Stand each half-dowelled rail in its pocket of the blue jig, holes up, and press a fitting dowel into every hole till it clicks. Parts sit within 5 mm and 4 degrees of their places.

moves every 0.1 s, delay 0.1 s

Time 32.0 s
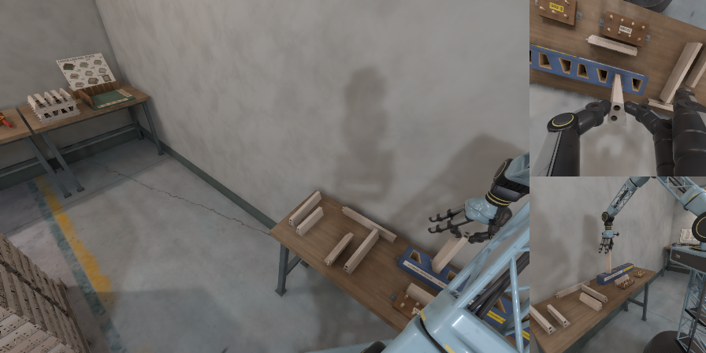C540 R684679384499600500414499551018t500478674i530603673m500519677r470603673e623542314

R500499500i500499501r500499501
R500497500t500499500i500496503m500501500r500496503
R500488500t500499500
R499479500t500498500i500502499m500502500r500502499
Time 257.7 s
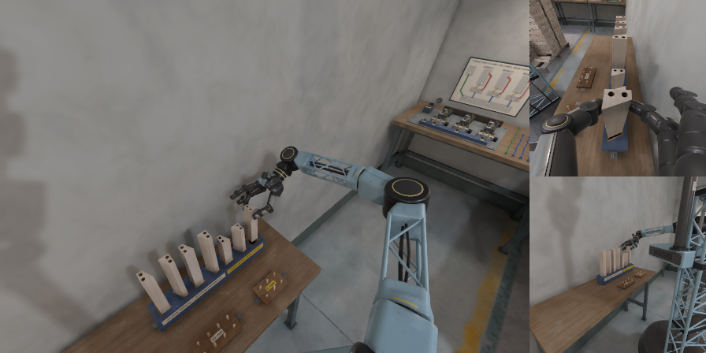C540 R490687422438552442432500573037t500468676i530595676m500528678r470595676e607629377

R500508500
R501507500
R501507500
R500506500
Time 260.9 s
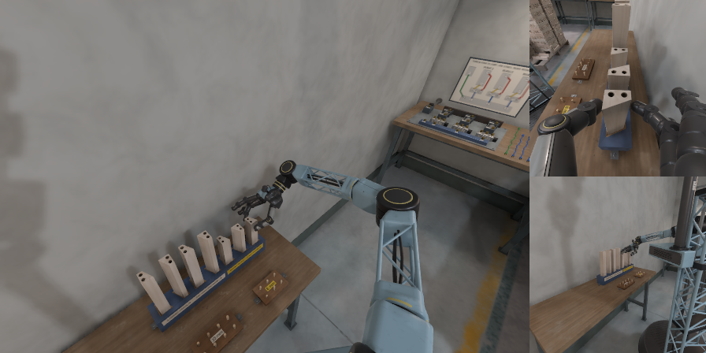C540 R490704423438552441431501573052t500461676i530603672m500536678r470603672e605640378

Rt500499500i500518488m500501500r500518488
Ri500513490r500513490
Ri500508493
R500499500r500504497
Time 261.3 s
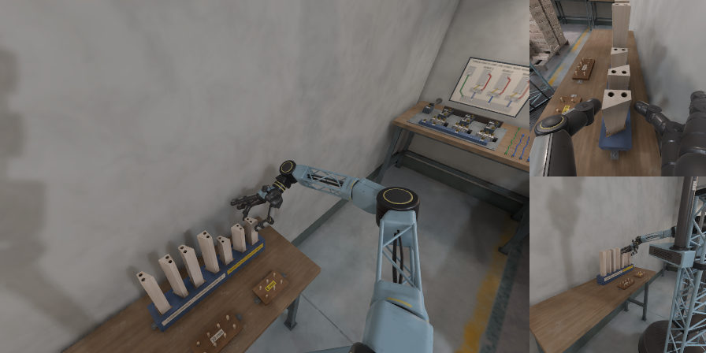C540 R490704423438552441431501573054t500460676i530622660m500538678r470622659e605640378

hold
R500498500r500501499
R500496500i500501499
R500487500r500502498
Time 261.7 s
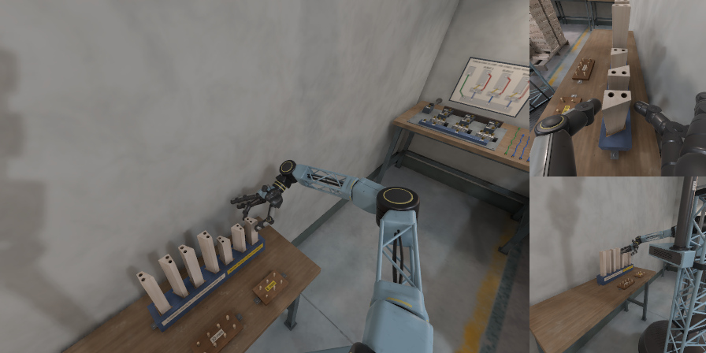C540 R490704423438552441431501573054t500460676i530624657m500537678r470623659e605639378

R501478499
R502472498501500498500r500504496e507481499
R504471495501502494500t500501500m500498500r500503497e510476496
R508473491502505487500t500505500m500494500e513465493
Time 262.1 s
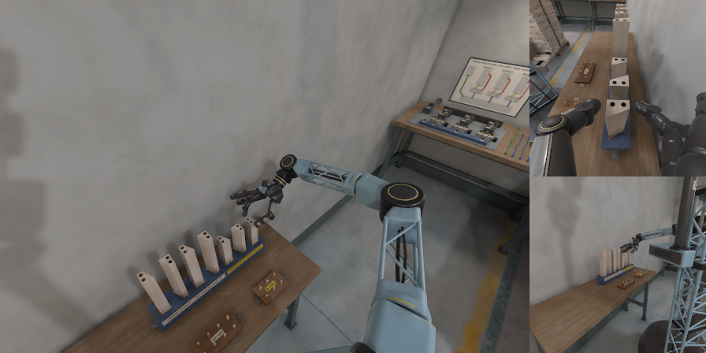C540 R491695422439554442432503574054t500460676i530625657m500537678r470622659e607633377

R513476486504507482500t500508500m500491500e516450489
R512480485504507482500t500511500m500489500r500503497
R510485488504506486500t500512500m500488500
R505494494502504492500t500512500m500489500
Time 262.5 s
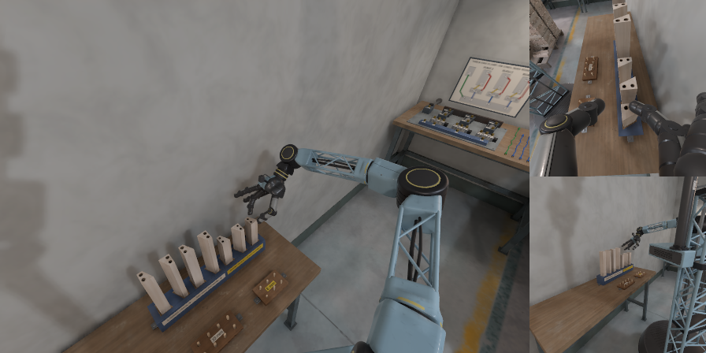C540 R496687417448570451442513580033t500470676i530625657m500526678r470621660e612612373

R502497498t500506500m500494500
Rt500505500m500496500
Rt500501500m500497499
R500500499m500499500
R497498492501501498500t500501500m500498499
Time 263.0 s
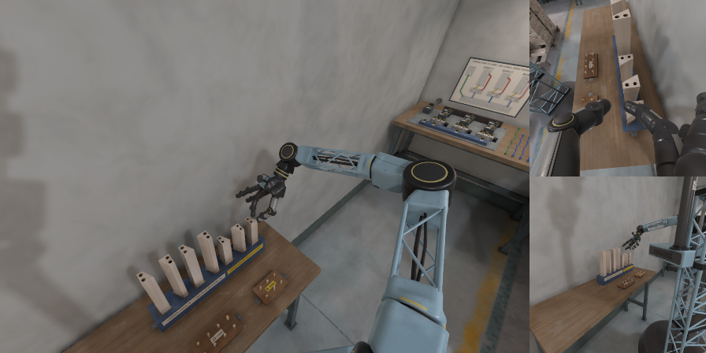C540 R496686416449572452443514581019t500477676i530625657m500519678r470621660e613610372

R493496482501503495500t500505498i500497503m500491497r500502498
R486493465503506491500t500501500i500500501m500500501r500504496e501464490
R481492451504508487500t500502500m500498500r500504497e501458487
R479492444504510486500t500500501i500501499m500505502r500505496e495450486
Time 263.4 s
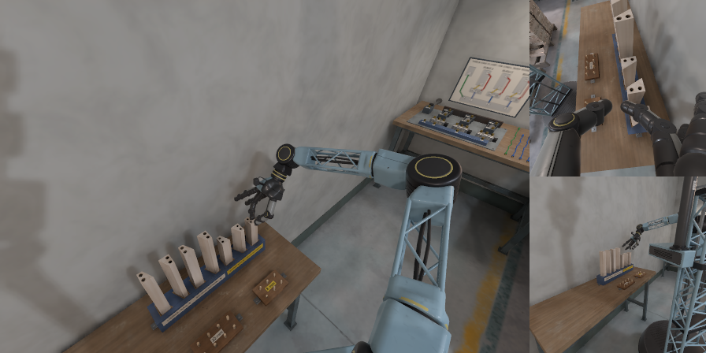C540 R492684406454577457450517585013t500479675i530624657m500515677r470620661e613597368

R480494445504511487500m500503500r500505496e486444486
R481497447504511487500r500502498e476440486
R481501448504511488500i500503497e469441486
R481505450504512488500i500503497e461443486
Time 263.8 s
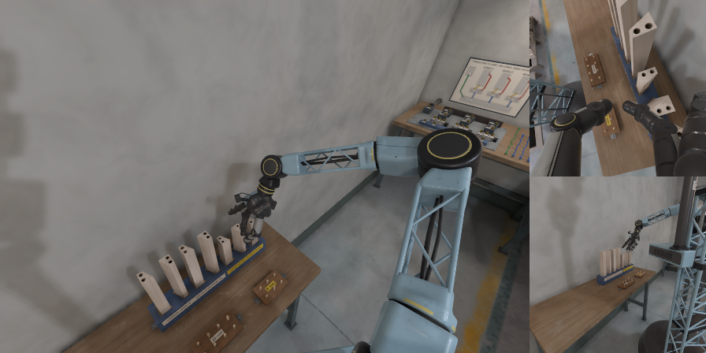C540 R484683384464587468467520592016t500479676i530622659m500518678r470625657e604574363

R482508452504512489500e455445486
R481510454504511490500e449450487
R482511458504510491500e444455487
R482513460504510491500e440460487
